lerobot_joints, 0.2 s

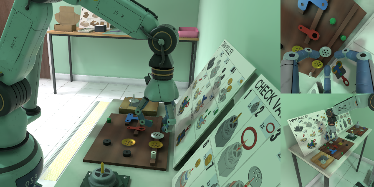R joints -3 9 96 0 61 -5, 477 23 44, 1 0 -100, 99 14 1, 42, tips 0 -29 132, 25 14 133, -25 15 132. Torso joints 72. Base. Camera 598 -665 397, -24 91 -34, 96 27 3
{"j1.pos": -2.8, "j2.pos": 9.1, "j3.pos": 95.7, "j4.pos": -0.4, "j5.pos": 61.4, "j6.pos": -5.4, "grip.pos": 29, "thumb_x.pos": 0.0, "thumb_y.pos": -29.2, "thumb_z.pos": 132.4, "index_x.pos": 24.5, "index_y.pos": 14.1, "index_z.pos": 132.8, "middle_x.pos": -25.0, "middle_y.pos": 14.7, "middle_z.pos": 132.4, "t1.pos": 72.1, "forward.pos": 0.0, "left.pos": 0.0, "turn_left.pos": 0.0}

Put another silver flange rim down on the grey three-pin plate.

{"j1.pos": -2.6, "j2.pos": 9.1, "j3.pos": 96.6, "j4.pos": -0.4, "j5.pos": 60.6, "j6.pos": -5.5, "grip.pos": 29, "thumb_x.pos": 0.0, "thumb_y.pos": -29.2, "thumb_z.pos": 132.3, "index_x.pos": 24.7, "index_y.pos": 14.3, "index_z.pos": 132.9, "middle_x.pos": -24.7, "middle_y.pos": 14.1, "middle_z.pos": 132.6, "t1.pos": 72.1, "forward.pos": -0.1, "left.pos": -0.1, "turn_left.pos": 0.0}
